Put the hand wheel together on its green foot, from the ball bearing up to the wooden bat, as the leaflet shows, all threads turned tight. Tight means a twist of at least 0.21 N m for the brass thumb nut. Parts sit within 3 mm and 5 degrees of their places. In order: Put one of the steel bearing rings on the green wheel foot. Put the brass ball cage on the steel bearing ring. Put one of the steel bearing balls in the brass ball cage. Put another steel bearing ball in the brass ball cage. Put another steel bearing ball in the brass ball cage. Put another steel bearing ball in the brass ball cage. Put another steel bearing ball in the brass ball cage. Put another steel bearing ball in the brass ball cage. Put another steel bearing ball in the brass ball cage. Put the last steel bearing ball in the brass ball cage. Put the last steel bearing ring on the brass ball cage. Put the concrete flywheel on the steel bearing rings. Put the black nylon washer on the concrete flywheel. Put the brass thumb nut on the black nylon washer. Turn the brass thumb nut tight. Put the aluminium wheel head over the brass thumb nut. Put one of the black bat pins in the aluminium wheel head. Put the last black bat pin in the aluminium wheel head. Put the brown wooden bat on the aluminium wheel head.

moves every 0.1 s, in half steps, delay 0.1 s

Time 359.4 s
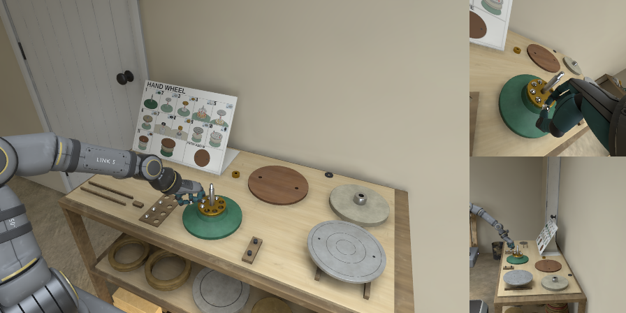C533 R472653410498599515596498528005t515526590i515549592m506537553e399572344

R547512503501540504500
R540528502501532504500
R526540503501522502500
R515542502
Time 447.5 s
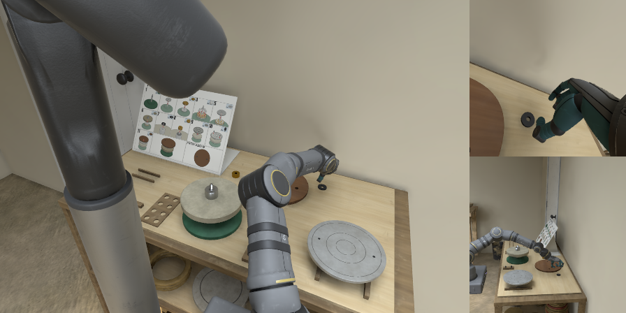C533 R583659455500596527576483563025t513513592i513565592m505536562e518600363

R506510505489508526500
R505506503494506521500
R502502501
R500500500500502506500
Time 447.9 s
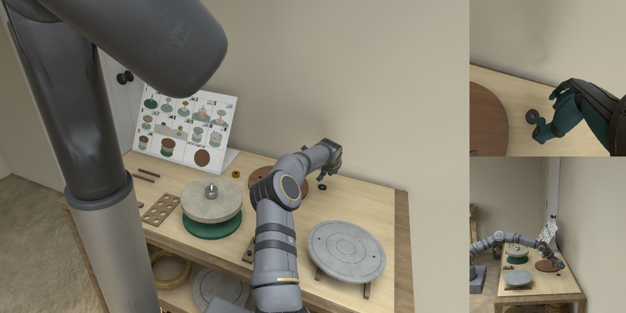C533 R583661456486597521580499559026t513513591i513566592m505536562e524606366

R500500500
hold
hold
R502498499
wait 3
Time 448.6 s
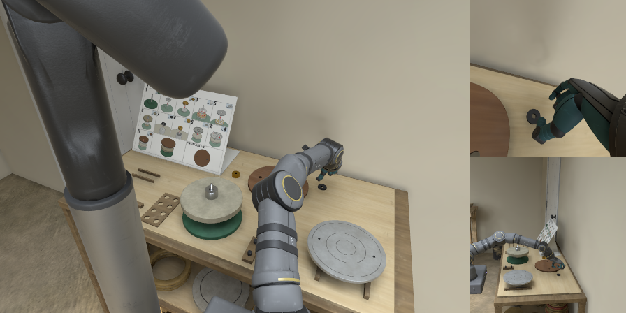C533 R583661456484596521581500559026t513513591i513566592m505536562e525606366

R499518502
R498536507498500501500
R498556509
R500562506
R499554502
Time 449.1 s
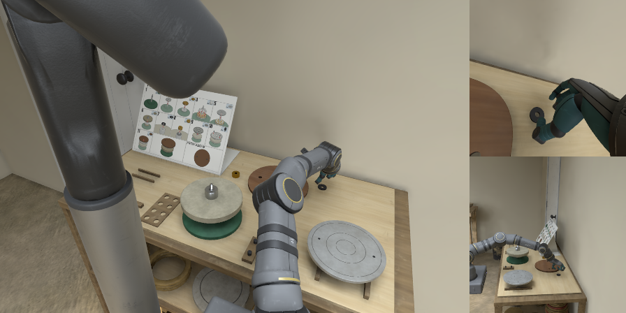C533 R583666457484597520581501559026t513513591i513566592m505536562e526609367

R500540500
R502522499
R502510499
hold
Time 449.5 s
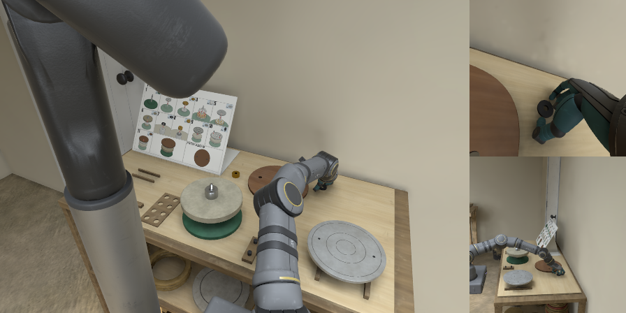C533 R582674458484597520581501559026t513513591i513566592m505536562e526612368

hold
Rt501503500i501497500
Rt501505500i501495500
Ri501495500
Ri500495500
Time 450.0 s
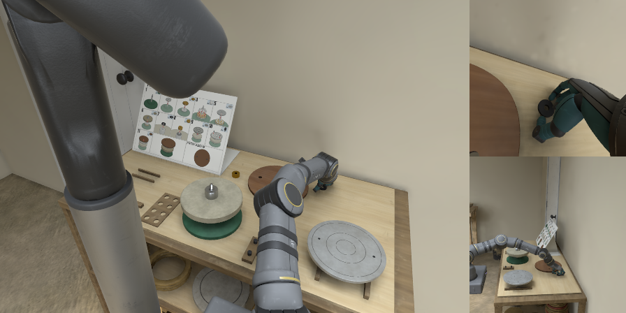C533 R582675458484597520581501559022t513515591i514563592m505536562e526613368

Ri500495500
Rt500501500i500495500
Rt501503500i501495500
Rt500501500i500499500
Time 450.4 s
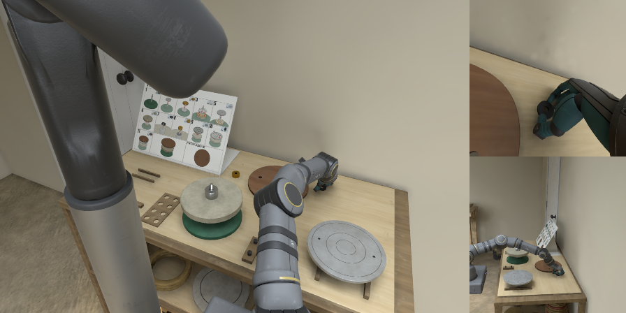C533 R582675458484597520581501559016t514518591i514557592m505536562e526613368

Rt500502499i501497498m500500499
Rt500503499i501496498m500500498
Rm500500497
Rt500505498i501494498
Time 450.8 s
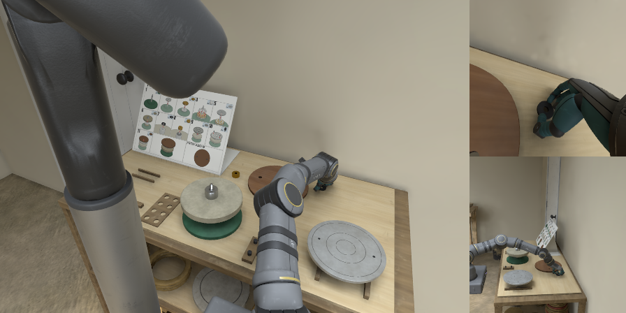C533 R582675458484597520581501559015t514518591i515557592m505537561e526612368

Rt500506498i501493498m500500497
Ri501492497
hold
Rm500500497
hold
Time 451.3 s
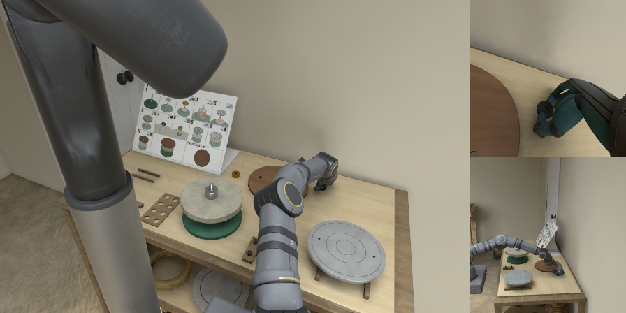C533 R582674458484597520581501559015t515519591i515557592m505537557e526612368

Re508492498
Rm500500498e519480492
Re526474488
Re530476489
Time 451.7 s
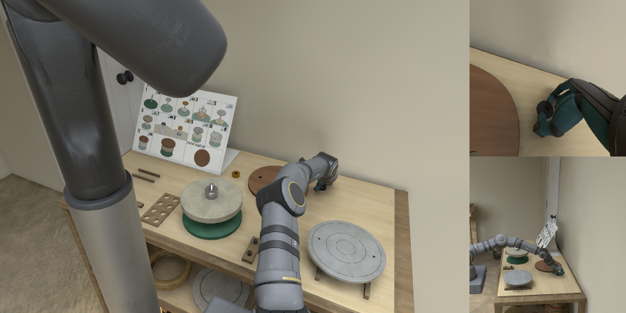C533 R582675458484597520581501559015t515519591i515557592m505537554e528611367

R500502500499500498500m500501499e532478488
Re532480488
Re534484488
R500494500
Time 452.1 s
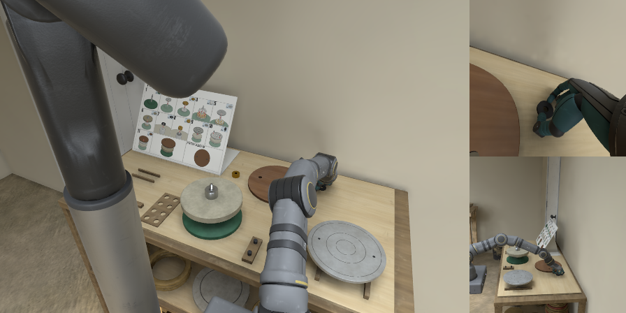C533 R582675458485597520581500559015t515519591i515557592m505538553e533607365

R500482500
R489466493t499507498i501491497e500468487
R473454481t499505498i501493498e484448480
R450448465t499503498i501495498m500500501
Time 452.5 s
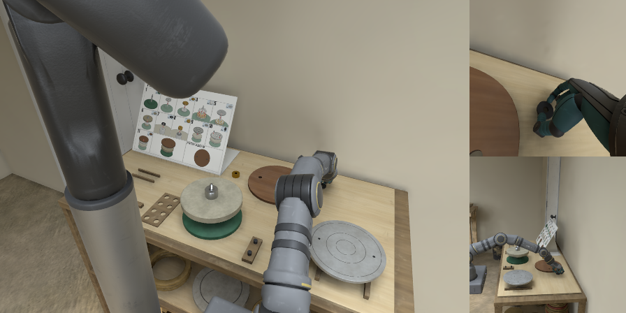C533 R581671457485597520581500559015t515519592i514556592m505538553e535604363

R426448449t499503498m500500502
R411444439
R405444433t499504498i501494497
R403444433
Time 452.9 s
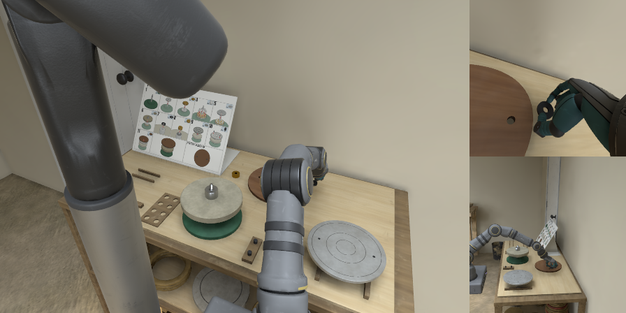C533 R568662449485597521581499559015t514519591i515557592m505538555e527590357

R401444434t500505498i501493497m500500499
R399446434i501492497m500500498
R398448437t500506497
R394454440
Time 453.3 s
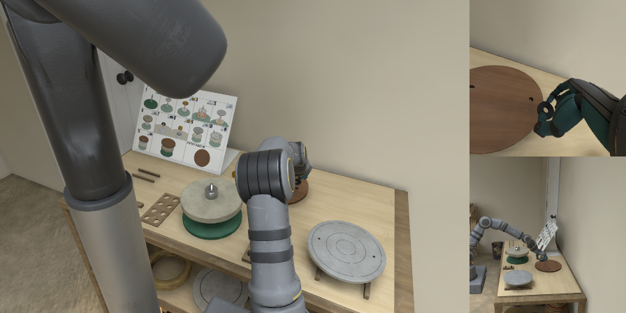C533 R551652437485597521581499559015t514519591i515556592m505538554e515577344

R389460443
R384466449
R381470452
R380474457
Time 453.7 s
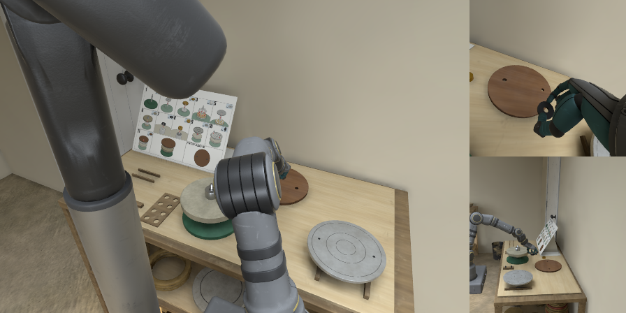C533 R531645428485597521581500559015t514520591i515557593m505538553e507571330

R379476457
R379478457
R379478459500500500500e479496458
R388478461
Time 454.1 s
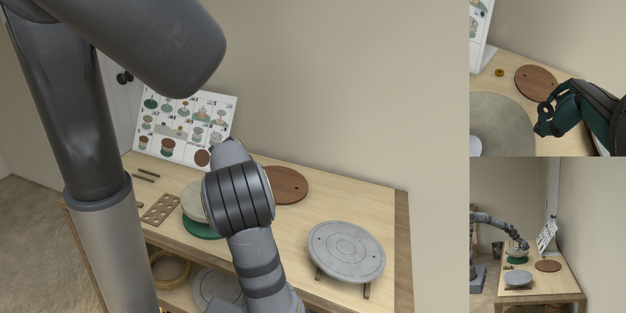C533 R509641420485597521581500559015t514520591i515557593m505538553e503569321

R398480466
R417484473
R437488479500500500500t500505498
R460492485t500503498i501494497
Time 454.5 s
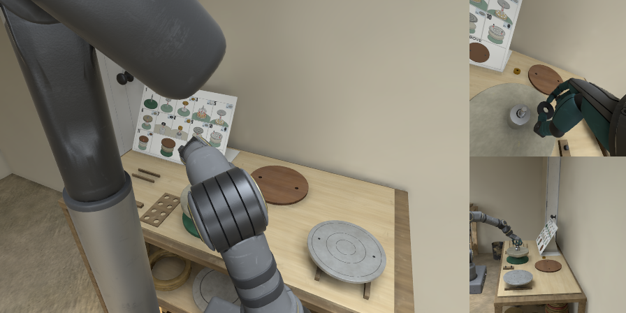C533 R491638414485597521581500559015t514520591i515557593m505538553e500569316

Rt499502499i500495498m500500501
Rm500500502
hold
Rt500502498m500500502
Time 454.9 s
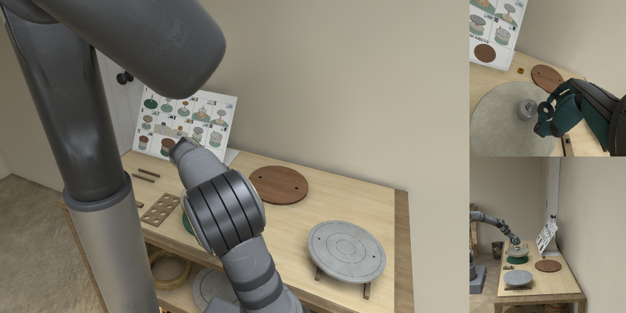C533 R488638413485597521581499559015t514519591i514557592m505538554e499569315

hold
hold
hold
hold
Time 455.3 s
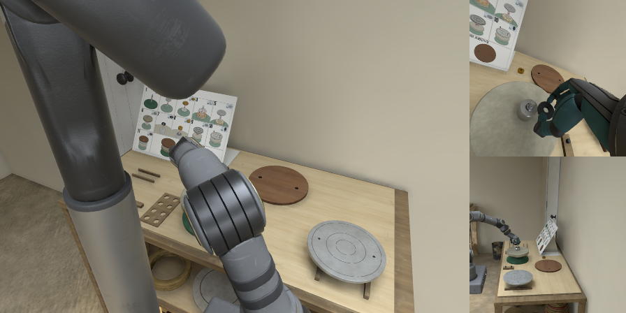C533 R488638413485597521581499559015t514520591i514557592m505538556e499569315

R501500502
R500500506
R498500509502500501500
R498498513
R498498513502500501500
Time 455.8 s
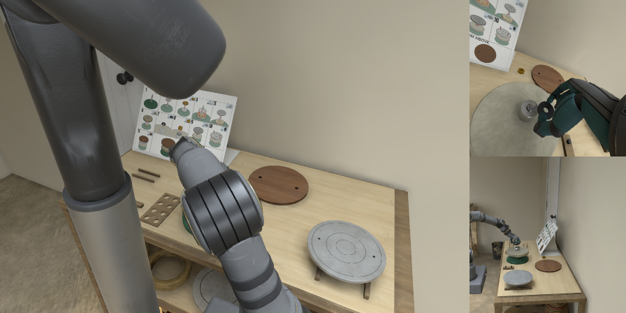C533 R487638414485597521581499559015t514520591i514557592m505538556e498569315

R498498513502500501500
R498500513
R498500513503500503500
R497502511
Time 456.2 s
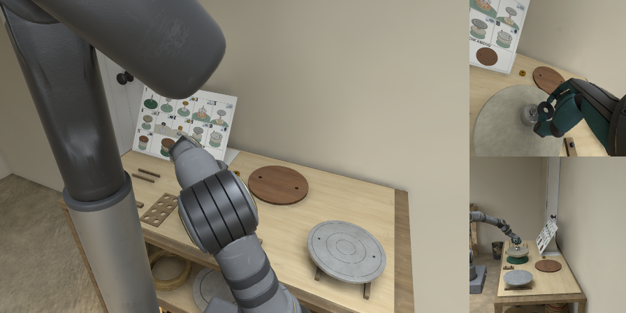C533 R486638416484596523581499559015t514520591i514557592m505538556e496570316

R499504511
R499506511502500501500
R499508511
R500510506
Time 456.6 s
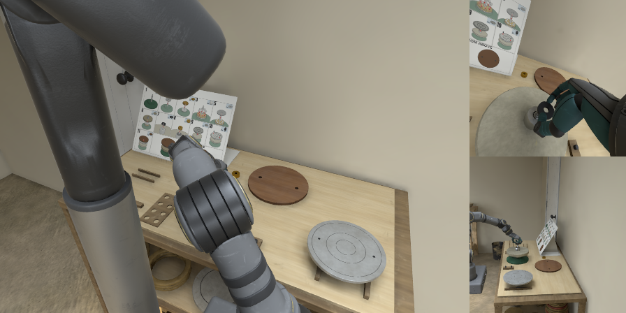C533 R486638418483596524581499559015t514520591i514557592m505538556e495571317

R501510504
R502510501
R502512501
R502512501
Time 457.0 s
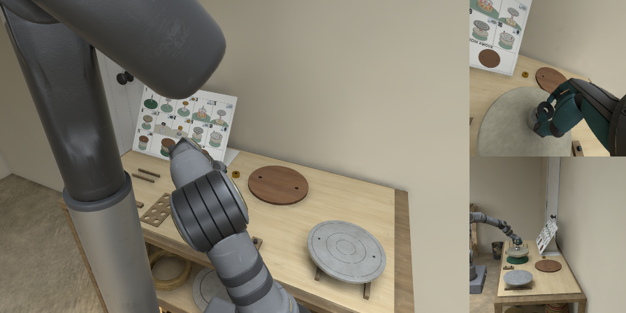C533 R485640419483595524581499559015t514520591i514557592m505538556e494572318

R502512499
R502498501t499503499i501493497
Rm500500499
R502492501
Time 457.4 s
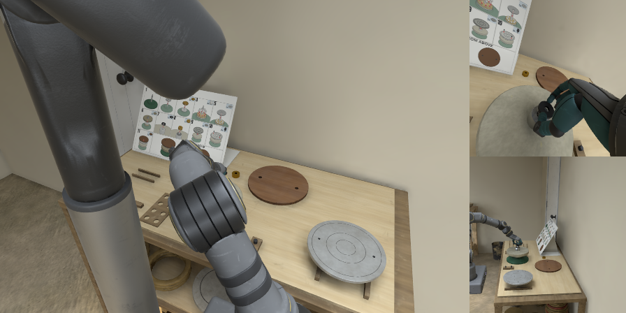C533 R485642419483595524581499559014t514520590i514557592m505538556e493572318

hold
hold
R502500499
R504496499t499501499i501494497
R507484494
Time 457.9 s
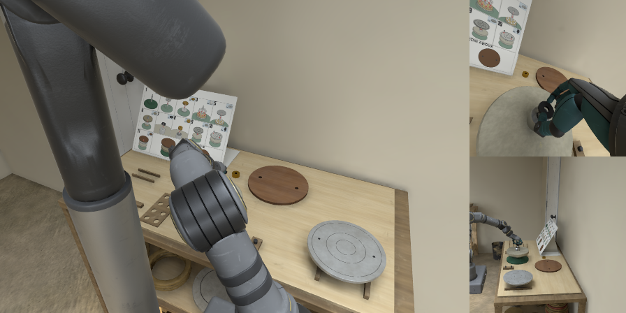C533 R485641419483595525581499559014t514520591i514557592m505538555e493572318

R515474487m500500501
R527478473498500499500t499502500
R541488463495500497500
R540496461493502498500
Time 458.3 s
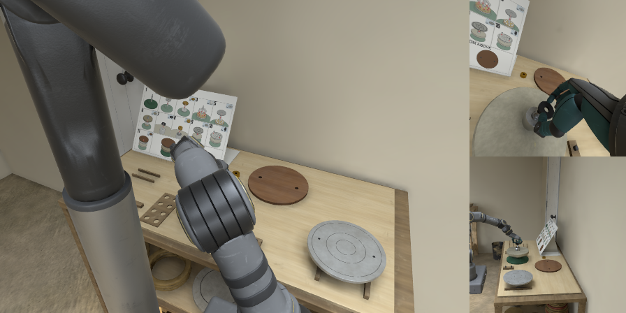C533 R487638417483596524581499559015t514520591i514556592m505538556e497570316

R534498469
R520500482t499504498i501493497m500500499
R510500493498500499500t500503498i501494497
Rt500502499i501495498
